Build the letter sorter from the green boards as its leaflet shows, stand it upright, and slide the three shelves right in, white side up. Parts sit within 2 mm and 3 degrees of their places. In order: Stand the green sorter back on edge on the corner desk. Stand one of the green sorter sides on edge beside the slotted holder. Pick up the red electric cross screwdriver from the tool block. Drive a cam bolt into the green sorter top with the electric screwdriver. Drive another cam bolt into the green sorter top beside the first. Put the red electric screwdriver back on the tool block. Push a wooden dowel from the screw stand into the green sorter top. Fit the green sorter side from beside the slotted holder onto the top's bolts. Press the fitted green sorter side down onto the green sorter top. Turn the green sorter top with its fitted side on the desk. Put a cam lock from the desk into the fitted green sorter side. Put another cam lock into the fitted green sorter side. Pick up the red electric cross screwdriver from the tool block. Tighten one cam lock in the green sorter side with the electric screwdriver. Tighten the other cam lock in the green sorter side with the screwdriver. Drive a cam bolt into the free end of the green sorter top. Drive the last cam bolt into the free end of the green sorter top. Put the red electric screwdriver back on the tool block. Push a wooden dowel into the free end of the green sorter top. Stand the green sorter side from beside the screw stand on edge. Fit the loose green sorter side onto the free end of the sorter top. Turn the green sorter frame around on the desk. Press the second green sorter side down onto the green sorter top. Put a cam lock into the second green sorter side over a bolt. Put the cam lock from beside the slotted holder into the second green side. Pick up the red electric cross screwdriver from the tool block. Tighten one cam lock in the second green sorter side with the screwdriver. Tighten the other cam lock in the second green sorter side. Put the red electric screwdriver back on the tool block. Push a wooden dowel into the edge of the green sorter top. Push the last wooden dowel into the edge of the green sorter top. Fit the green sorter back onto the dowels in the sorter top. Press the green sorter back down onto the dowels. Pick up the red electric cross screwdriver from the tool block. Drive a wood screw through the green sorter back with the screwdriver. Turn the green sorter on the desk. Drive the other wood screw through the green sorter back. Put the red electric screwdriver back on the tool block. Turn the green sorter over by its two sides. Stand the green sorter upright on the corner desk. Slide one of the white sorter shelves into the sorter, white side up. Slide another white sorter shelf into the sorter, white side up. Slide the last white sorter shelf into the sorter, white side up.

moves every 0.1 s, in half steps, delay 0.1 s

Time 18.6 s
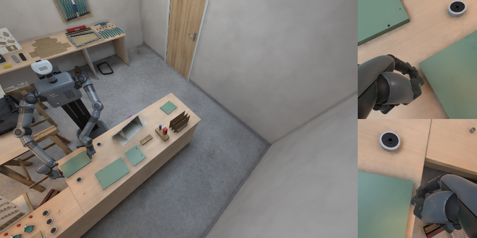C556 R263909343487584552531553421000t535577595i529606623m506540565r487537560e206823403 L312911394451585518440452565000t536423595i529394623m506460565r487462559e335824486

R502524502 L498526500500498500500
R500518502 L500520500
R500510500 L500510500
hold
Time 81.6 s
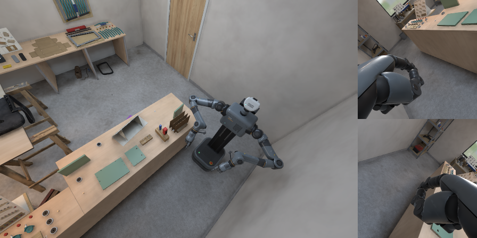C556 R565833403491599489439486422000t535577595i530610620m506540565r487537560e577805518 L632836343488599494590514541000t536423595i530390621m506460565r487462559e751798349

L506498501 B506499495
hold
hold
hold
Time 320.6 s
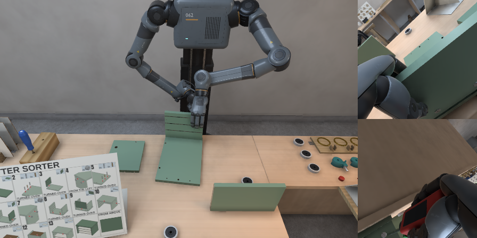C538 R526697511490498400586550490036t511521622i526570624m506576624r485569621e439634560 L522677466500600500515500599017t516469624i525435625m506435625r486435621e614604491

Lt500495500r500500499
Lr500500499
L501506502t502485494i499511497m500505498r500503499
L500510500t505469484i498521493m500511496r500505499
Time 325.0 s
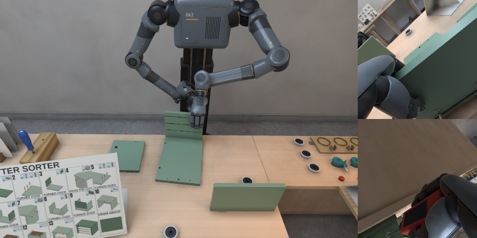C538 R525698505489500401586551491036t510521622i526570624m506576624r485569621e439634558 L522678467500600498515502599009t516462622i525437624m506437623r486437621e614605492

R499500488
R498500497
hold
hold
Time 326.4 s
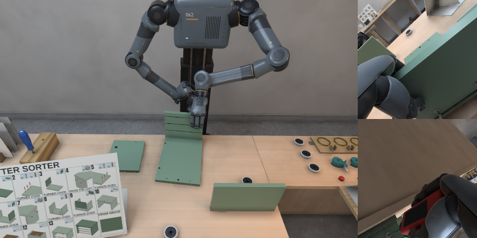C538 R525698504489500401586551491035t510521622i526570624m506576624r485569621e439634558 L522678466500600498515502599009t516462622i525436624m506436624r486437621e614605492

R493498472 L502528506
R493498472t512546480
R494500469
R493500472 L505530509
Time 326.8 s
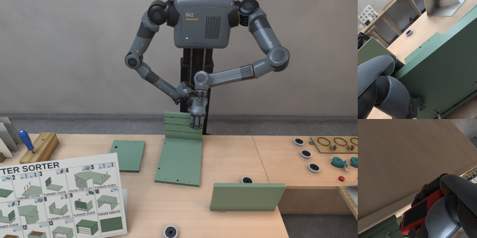C538 R525698502490500401586551491036t511521622i526570624m506576624r485569621e438634557 L522678466500600497515503599009t516462622i525436624m506436624r486436621e614605492

R492498471
R494500469
R493500468
R494498467 L503530510
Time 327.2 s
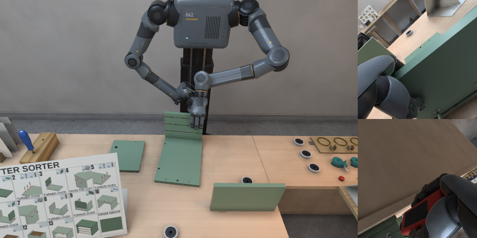C538 R525698502490500401585551491036t509521622i526569624m506576624r485569621e438634557 L522678465500600497515503599009t516461621i525436624m506436624r486436621e614605492

hold
R493498468
R493498468
R494496467
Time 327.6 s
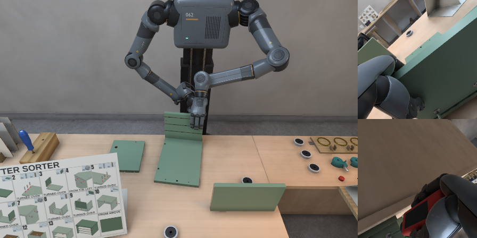C538 R525698502490500401585552492035t507521622i526569624m506576624r485570621e438634556 L522678465500600497515503599009t516461621i525436624m506435624r486435621e613605492

L504532515
hold
hold
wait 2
R497500490500502497500
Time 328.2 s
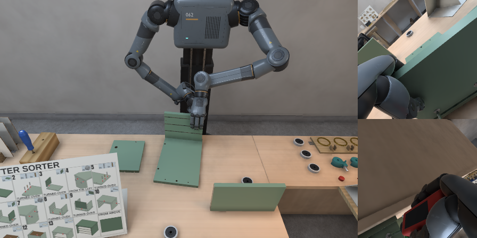C538 R525698501490500401585552492035t507520622i525568624m506576624r485570621e438634556 L522678465500600497515503599009t516461621i525435624m506435624r486435621e613605492

R495498484499502496500
R496498485
R497498492
R498498501
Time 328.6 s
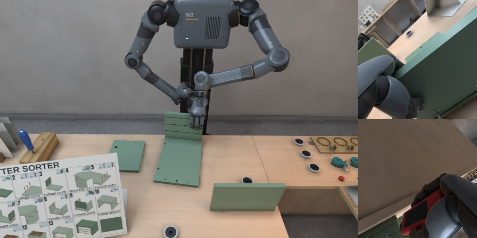C538 R525698502490500401585551491036t509520622i526569624m506576624r485569621e438634557 L522678465500600497515503599009t515461621i525436624m506435624r486435621e613605492

R501498514500502497500
R502498532t510547480r501493498
R505496545 L505530513
R506494541
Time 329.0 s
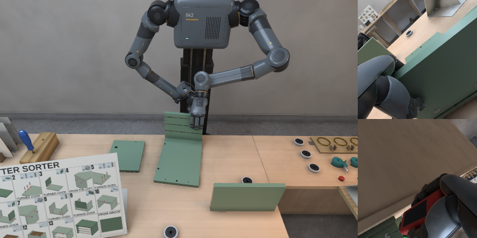C538 R525698506489500401586551491036t511520622i526570624m506576624r486568621e439634558 L522678465500600497515503599009t515461621i525436624m506435624r486435621e613605492

R503494530 L505528513
R501496514
Rt508547480
R500500500
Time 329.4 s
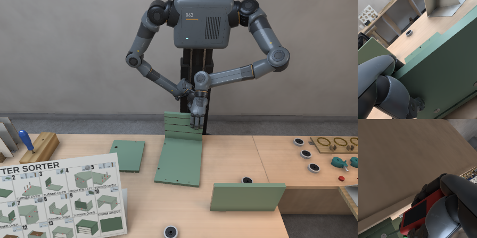C538 R526697512489500401586550490036t510520622i526570624m506576624r486568621e439634562 L522678465500600497515503599009t516461621i525436624m506435624r486436621e614605492

hold
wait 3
R501498502
hold
hold
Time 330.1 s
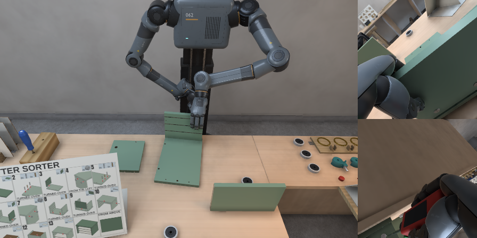C538 R526697512489500401586550490036t509521622i526569624m506576624r485569621e439634562 L522678465500600497515503599009t516461621i525436624m506435624r486436621e614605492

R500500497t508546480
hold
R490498497499506498500 L504526512t504478490i499515495m500508497r500504499
R474492495496514498500 L504520512t500499500i500501500m500501500r500501500
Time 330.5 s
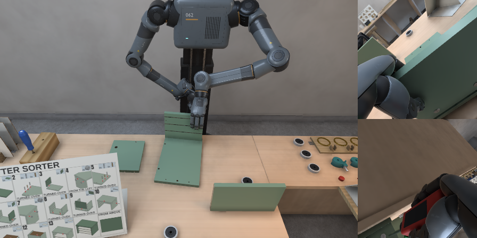C538 R526697512489500401586550490035t509521622i526569624m506576624r485569621e439634562 L522678465500600497515503599009t516461621i525436624m506435624r486436621e614605492

R453486491492526496500 L505514509t500501500i500499500m500499500r500499500
R430482486486542495500 L503508508t500502500i500499500m500499500r500498500
R412480482483550495500 L502500503t500502500i500499500m500498500r500498500
R404476478481554492500 Lt500502500i500499500m500498500r500497500
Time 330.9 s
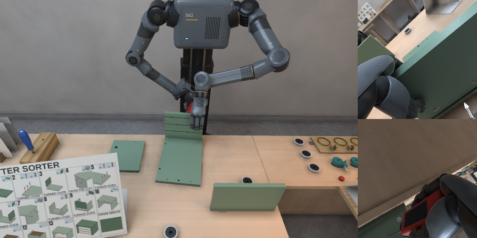C538 R515694510469495405583547471035t508521622i526569624m506576624r485569621e439634566 L522679466500600500515500599014t516463622i525433625m506433624r486434621e614605492

R398478473480556490500 L501490502t500513501i501492500m500491500r499493500
R399482468480554490500 L500474500t501514501i501491499m500490500r499493500
R398486460483550491500 L500452500t501512501m500493500r500496500
R397488453486548488500 L500434500t501506501i500499500m500500501e509470488
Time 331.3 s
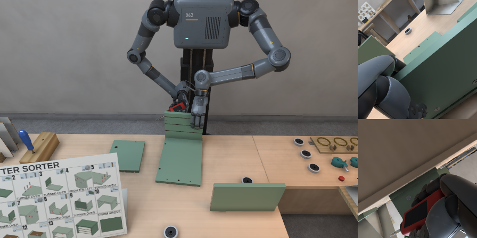C538 R489689504430486430564533430035t508521622i526569624m506576624r485569621e440633572 L523675467500600500515500599035t516475623i526424624m506424624r485426621e615603492

R398488448490546487500 L506426498i500503501m500504501e513462487
R403488441493542488500 L518426494500498500500m500504500e522462493
R405486434497536487500 L540436486499496498500
R408482427503532485500e480494478 L570450479497492500500i500501500
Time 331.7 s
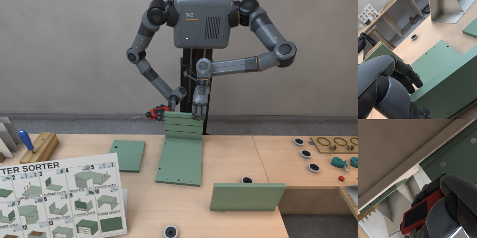C538 R467686492410489457540523411035t508521622i526569624m506576624r485569621e439633570 L525659465500600500514500599037t517479624i526426625m506427625r485426621e621595490

R414476425508530481500 L590462473497490500500
R418466422511528479500 L598468469497490500500
R423456421513524477500 L599470468497490500500e574446549
R424448422513520477500 L599470471499490498500e570440554
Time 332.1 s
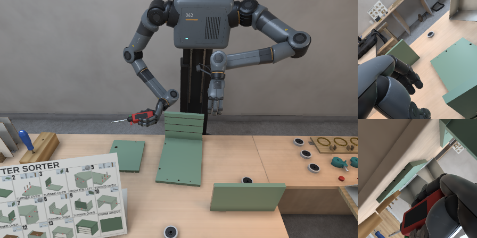C538 R448680477403505478522525406035t508521622i526569624m506576624r485569621e434631566 L545650459500600498507502600036t517479624i526427625m506427624r485426621e638585500

R425442424512518473500 L598468469497490500500e562442560
R426436425509518470500 L599470471497490500500e556440565
R429432429507516467500 L601470470497490500500
R429432429506514465500 L598468469496490498500
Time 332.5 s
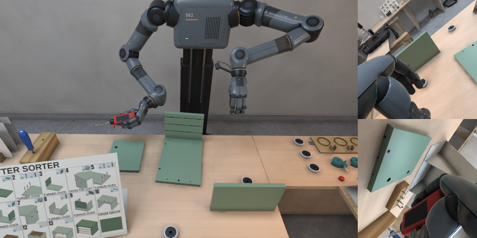C538 R431669461404527494514529405035t508521622i526569624m506576624r485569621e430628560 L567643453500600496500504600036t517479624i526427625m506427624r485426621e650572514

R426432428500516462500 L599470471498490497500
R425436430495516458500e483484452 L599468471497490500500
R420440430491516453500 L598468469497488500500
R417444430491516449500 L601468470497488500500
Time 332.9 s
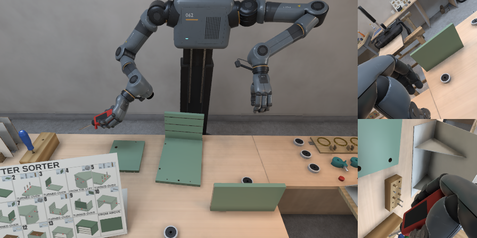C538 R415656445417555505512526404035t508521622i526569624m506576624r485569621e426625549 L589636446501600494492506599036t517479624i526427625m506427624r485426621e656560528

R420456433488516446500 L601470470497490500500
R421464435484516444500t508546481r501493498 L601468470497490500500
R421474438484516444500 L598468469497490500500
R423480441485514445500 L598468469496490498500
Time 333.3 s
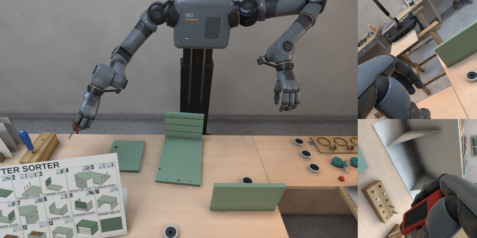C538 R399648430448585507508513401035t507521622i526569624m506576624r485570621e425621536 L611629439502600492484508598036t517479624i526427625m506427624r485426621e656553539

R424484442485514445500 L595470472496490498500
R431490447488512449500 L584474475497490500500
R444492458490510457500 L568478480497492500500
R461494470491506472500t513546481i498475490 L547486486
